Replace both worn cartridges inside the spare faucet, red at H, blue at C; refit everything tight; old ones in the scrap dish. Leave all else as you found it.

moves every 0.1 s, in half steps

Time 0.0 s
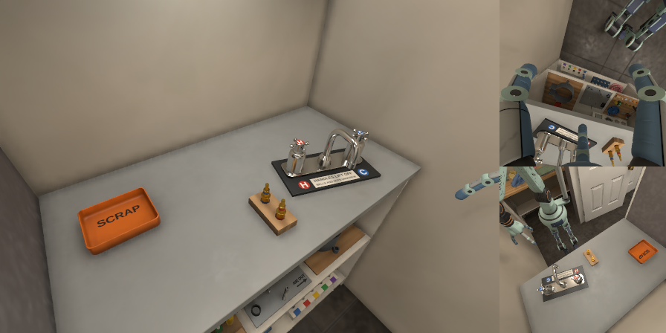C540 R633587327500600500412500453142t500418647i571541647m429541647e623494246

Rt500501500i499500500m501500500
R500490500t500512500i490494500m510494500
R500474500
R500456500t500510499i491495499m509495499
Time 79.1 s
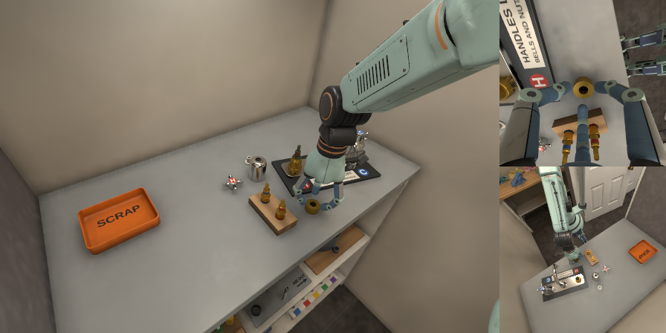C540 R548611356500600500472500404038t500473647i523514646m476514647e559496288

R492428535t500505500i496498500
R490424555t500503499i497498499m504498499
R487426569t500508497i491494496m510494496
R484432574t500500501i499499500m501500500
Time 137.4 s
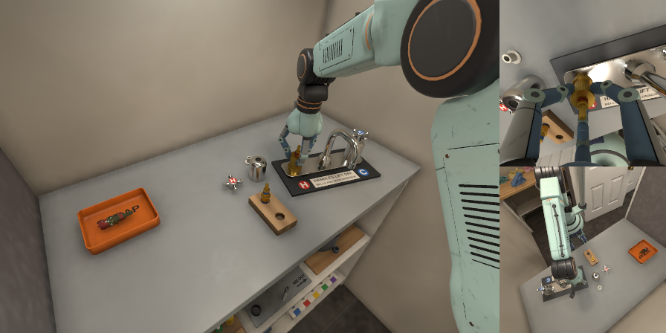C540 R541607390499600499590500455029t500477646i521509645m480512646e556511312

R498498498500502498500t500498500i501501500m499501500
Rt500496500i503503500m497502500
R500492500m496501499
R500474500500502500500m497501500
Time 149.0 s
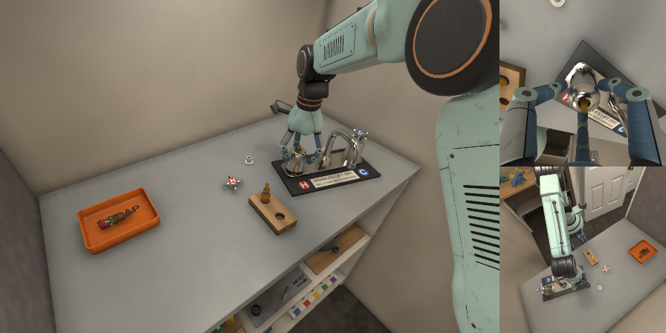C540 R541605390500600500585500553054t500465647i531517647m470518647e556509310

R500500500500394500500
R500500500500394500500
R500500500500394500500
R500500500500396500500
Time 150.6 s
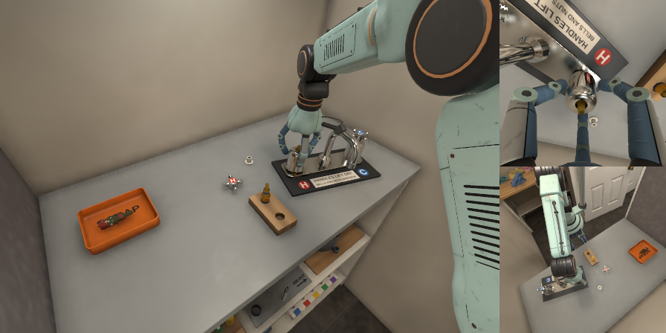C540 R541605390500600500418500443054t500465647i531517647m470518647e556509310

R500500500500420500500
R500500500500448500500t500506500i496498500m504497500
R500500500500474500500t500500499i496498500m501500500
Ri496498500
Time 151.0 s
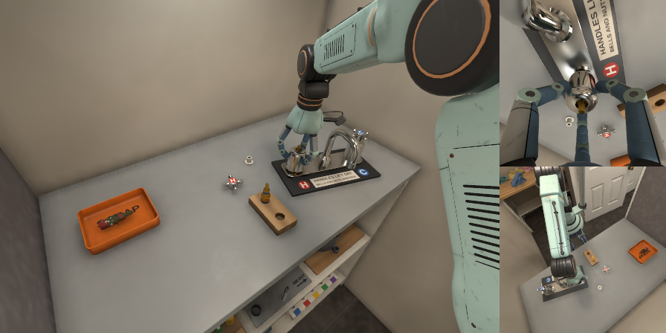C540 R542605390500600500449500414047t500468647i526515647m472515647e556509311

Ri496497500
Rt500507498i496498498m506497498
R500500500500504500500t500513496i489494495m514492494
R500500500500522500500t500519494i482490491m521488491
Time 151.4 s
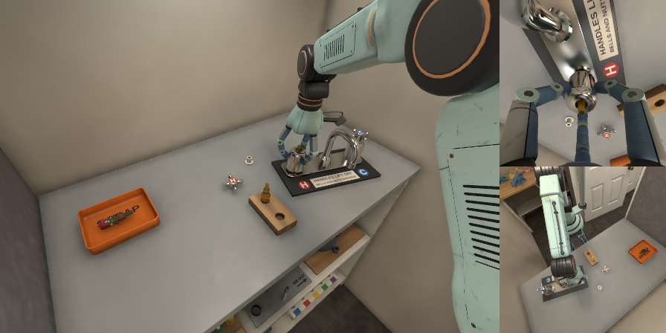C540 R542605390500600500447500415044t500469646i525514646m473515646e556510311

R500500500500546500500t500519494i480489491m521487491
R498500498500576500500t500518494
R498500498500598500500t500517494
R500500500500608500500
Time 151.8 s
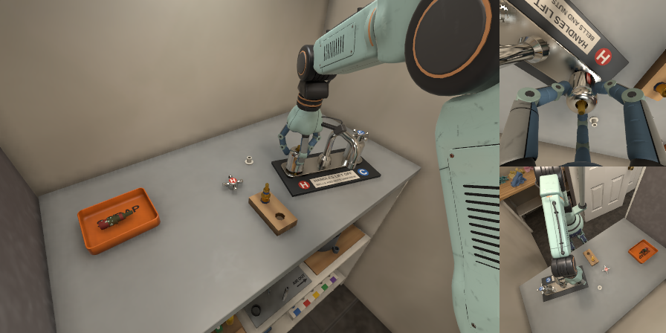C540 R541605390500600500408500461043t500470646i524514646m473515646e556509310

R500500500500610500500
R500500498500610500500
R500500498500610500500
R502500498500610502500
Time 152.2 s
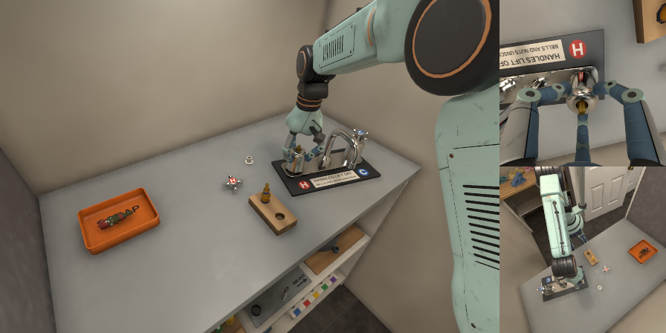C540 R541605390500600500409500541043t500471646i524515646m473516646e556509310

R502500498500612502500m521486490
R502500498500610500500
R500500498498610500500
R502500498498610500500
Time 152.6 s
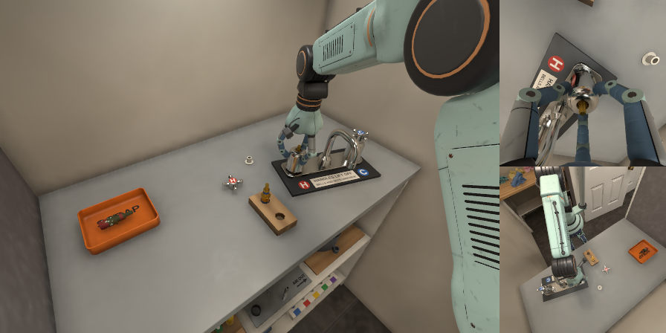C540 R541606390500600500468500595043t500471646i524515646m473516646e556509310

R502500498500612500500
R502500498500610500500
R503500497500610500500t500515494i480488490m520484490
R503500497500610500500
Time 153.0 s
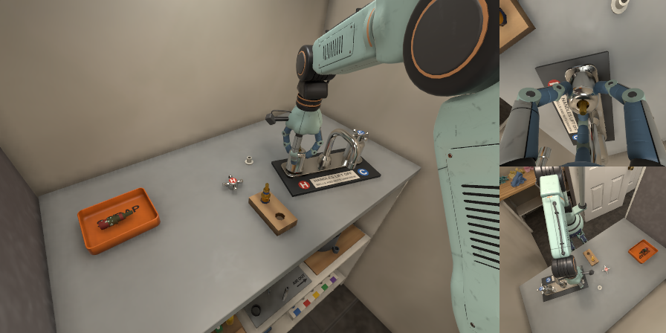C540 R541606390500600500548499588043t500471646i525515646m474516646e556510311

R503500497500610500500
R503500497498610500500
R501500496498610502500
R501500496500612500500i478490490m518484490
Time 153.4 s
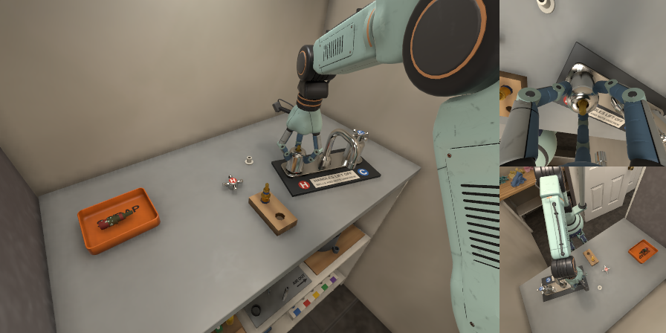C540 R541606390500600500597500523043t500471646i525514646m474516646e556510311

R501500494500610500500
R501500494500610500500
R501500496498610500500
R499500496498610500500
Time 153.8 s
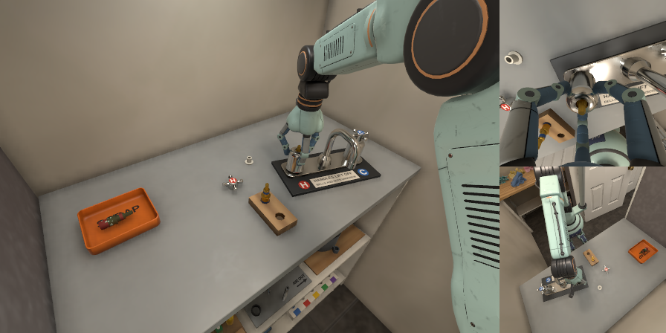C540 R542606390500600500583500445043t500470646i525514646m474514646e556510311

R499500496500606500500
R499500496500588500500
R499500496500562500500t500513496i484493493m514489494
Rt500505499i494498499m505497499
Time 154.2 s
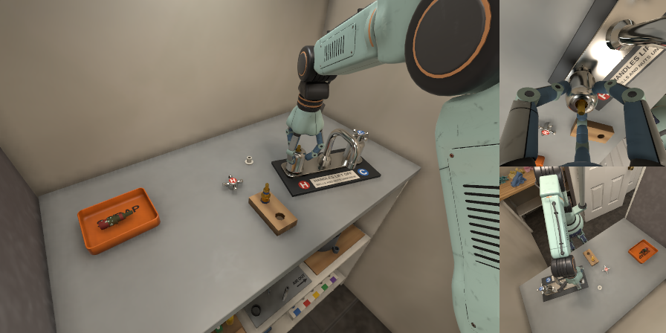C540 R542606390500600501540500408043t500469647i525514646m474514646e556509310

R498500498498498500500t500499500i501501500m499501500
R498500498498452500500t500497500i503502500m498502500
R498500498500412500500t500497500i503502500m497502500
R498500500500398500500
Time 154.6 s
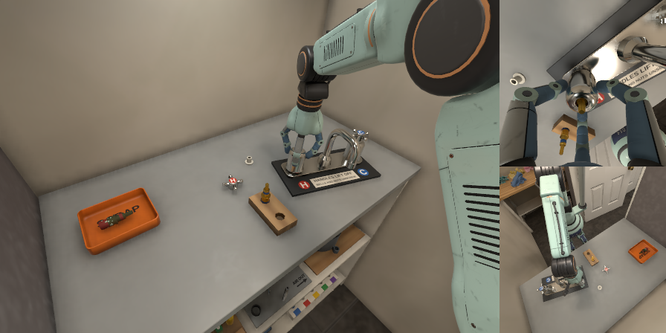C540 R541606390500600500575500433050t500465647i528516646m471516646e556509310

R500500500500394500500i502501500
R500500500500394500500
R500500500500394500500
R500500500500394500500
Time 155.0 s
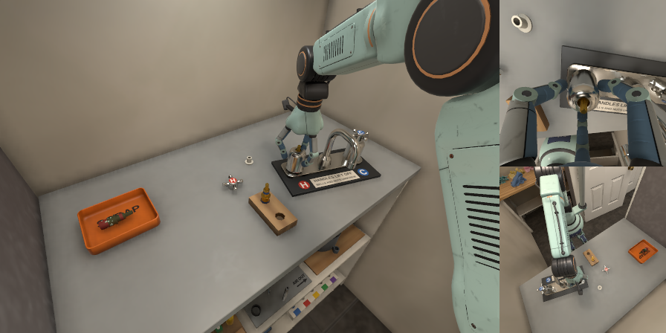C540 R541606390500600500600500507053t500465647i530517646m470516646e556509310

R500500500500394500500
R500500500500396500500i499499500
R500500500500396500500
R500500500500394500500
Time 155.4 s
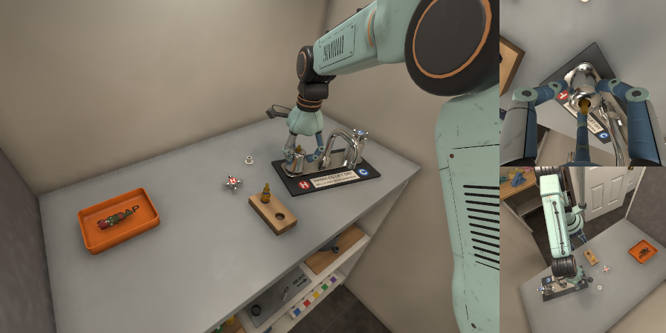C540 R541606390500600500565500576053t500465647i530517647m470516646e556509310

R500500500500394500500
R500500500500394500500
R500500500500392500500
R500500500500394500500
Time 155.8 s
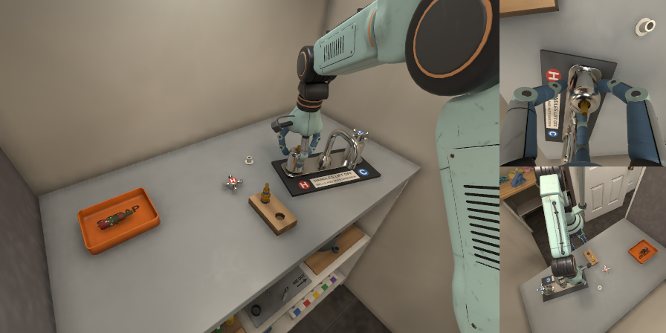C540 R541606390500600501491500600052t500465647i529516647m470516646e556509310

R500500500500394500500i501500500
R500500500500394500500i501501500m499501500
R500500500500394500500
R500500500500394498500i501501500
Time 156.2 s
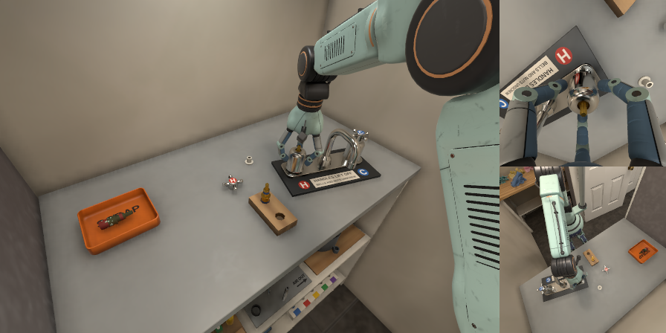C540 R541606390500600500423500563053t500465647i530517647m469517646e556509310

R500500500500394498500
R500500500500392500500
R500500500500394500500
R500500500500396500500
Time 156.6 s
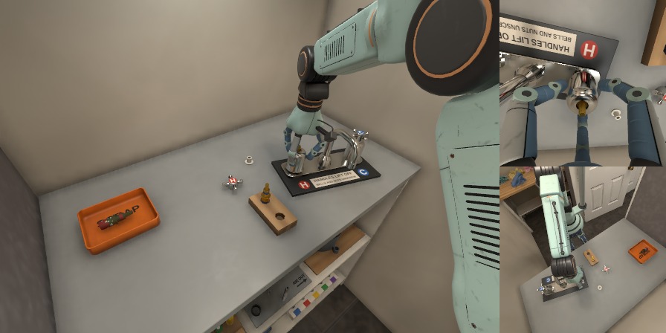C540 R541606390500600500401500489054t500465647i530517647m469517647e556509310

R500500500500394500500
R500500500500394500500
R500500500500398500500t500506500i496498500m504498500
R500500500500422500500
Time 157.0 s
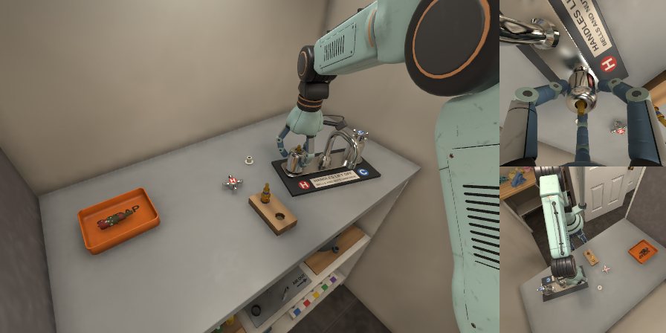C540 R541606390500600500430500428052t500466647i530517647m470517646e556510311

R500500500500450500500t500506500i496498500m504498500
R500500500500474500500t500500499i496498500m501500500
R498500500i496498500
Ri496497500
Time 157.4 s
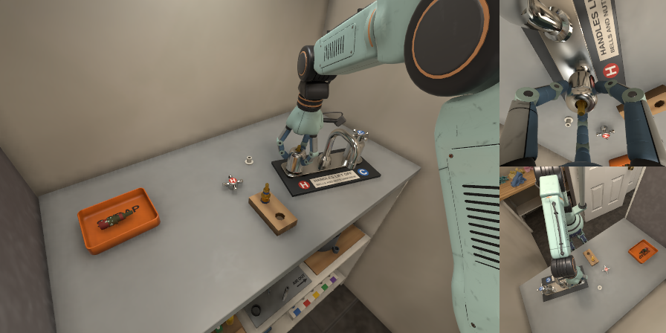C540 R541606390500600500449500414047t500467647i525515647m472516647e556510311

Rt500502499i499499499m502499499
R500500500502504500500t500509498i492495497m509495497
R500500500502522500500t500515496i484491493m517490494
R500500500500546500500t500519493i479489490m520488491
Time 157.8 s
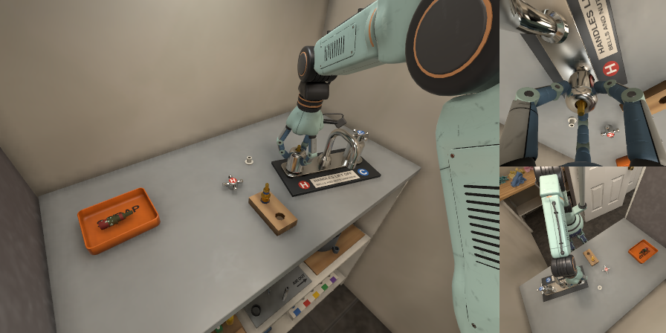C540 R541606390500600500439500420043t500469647i524513646m474516646e556509310

R500500500498576500500
R500498500500598500500
R500498500500606500500t500516494m519487491
R500498500500610500500
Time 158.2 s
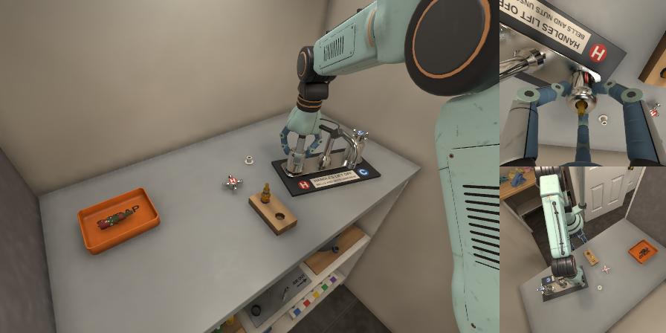C540 R541606390500600500405500470042t500470646i524514646m474516646e556509310

R500498500500610500500
R502498498500610500500
R502500498500610500500
R502500498498610500500
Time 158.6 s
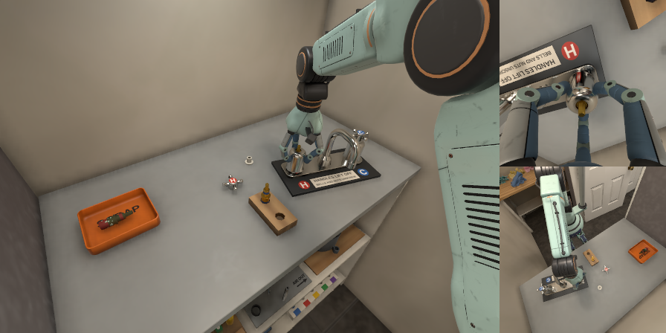C540 R541606390500600501419500559042t500470646i523514646m474516646e556509310

R502498498498610500500
R502498498500610500500
R503500497500610500500i480488490m519485491
R503500497500610500500
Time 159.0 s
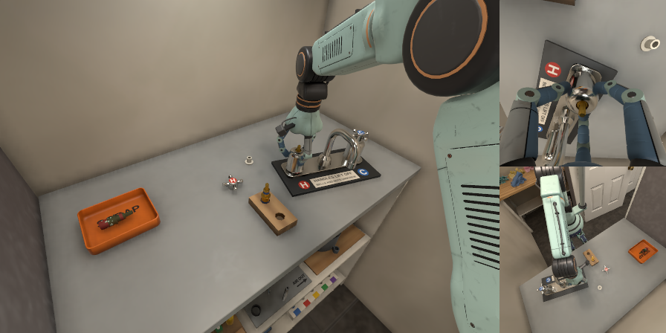C540 R541606390500600500489500599043t500471646i524515646m474517646e556510311

R503498497498610500500
R503498497498610502500
R503500495500610502500
R503498495500610500500
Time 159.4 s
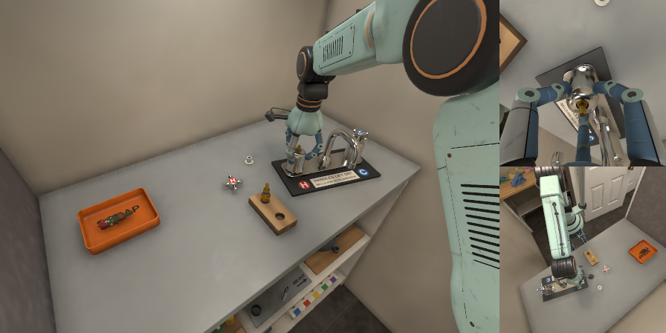C540 R541606390500600500565500576043t500470646i525514646m475517646e556510311

R501498494498612500500i479489490m517484491
R501500494498610500500
R501498494500608500500
R501498494500610500500
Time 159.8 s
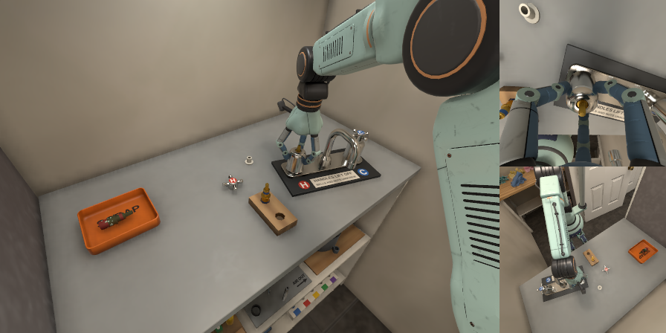C540 R542606390500600500600500504043t500470646i525514646m475516646e556510311

R499500494500610502500
R499500496498612502500
R499498496498612500500
R499498496500606500500
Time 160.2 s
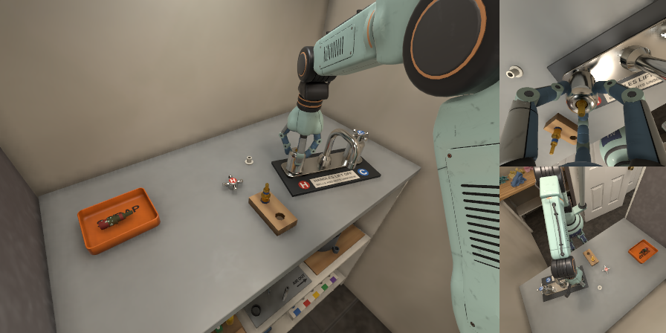C540 R542606390500600500570500429043t500469646i524513646m475515646e556510311

R497498495500586500500
R497498497500562500500t500512496i483493493m513489494
Rt500505499i494498499m504496499
R498498498500498500500t500499500i501501500m499501500
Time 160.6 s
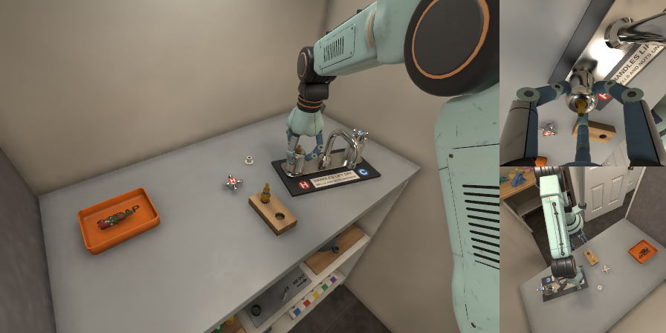C540 R542606390500600500540500408044t500468647i525514647m474516646e556510311

R498500498500452500500t500497500i503502500m497502500
R498500498500414500500t500497500i503502500
R498500500500398500500
R500500500500394500500m499501500
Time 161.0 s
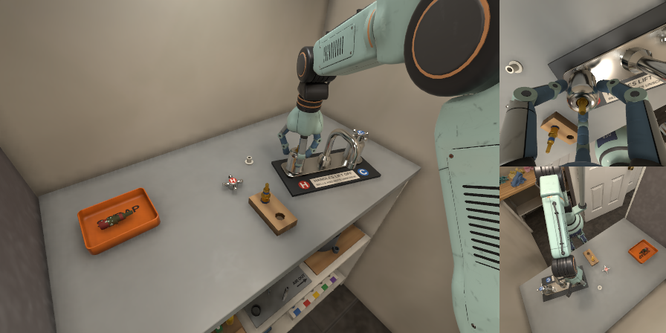C540 R541606390500600500586500449051t500465647i528516647m472517646e556510311

R500500500500392500500t500501500
R500500500500394500500i500499499
R500500500500394500500
R500500500500394500500
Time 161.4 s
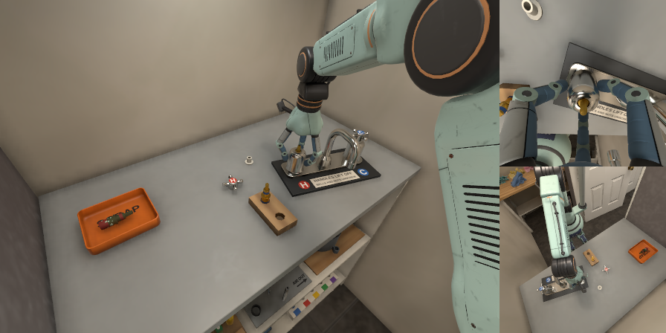C540 R542606390500600500596500527051t500466647i529516646m471518646e556510311

R500500500500394500500
R500500500500394500500
R500500500500394500500i499499500
R500500500500396500500
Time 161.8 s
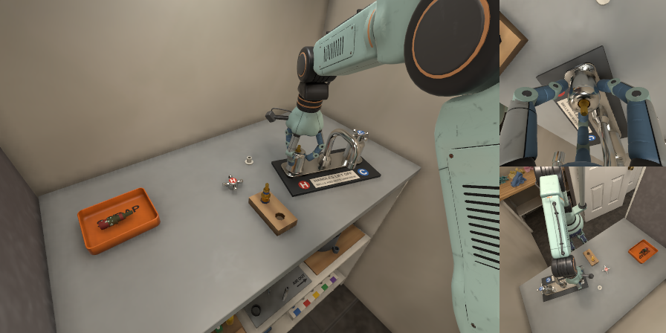C540 R541606390500600500549500587051t500466647i529516646m471518646e556510311

R500500500500394500500
R500500500500394500500i498499500
R500500500500394500500
R500500500500394500500i499499500
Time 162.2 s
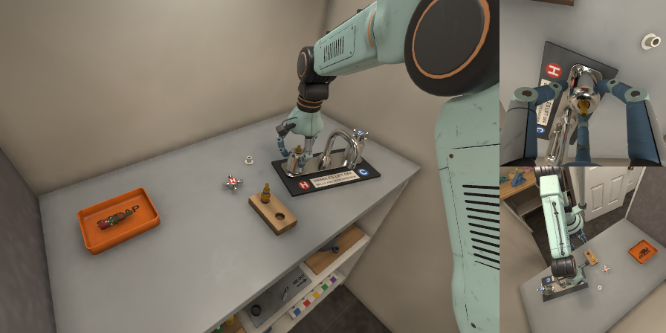C540 R541606390500600500472500596050t500466647i528516646m471518646e556510311

R500500498500394498500
R500500500500394498500
R500500500500394500500
R500500500500394500500
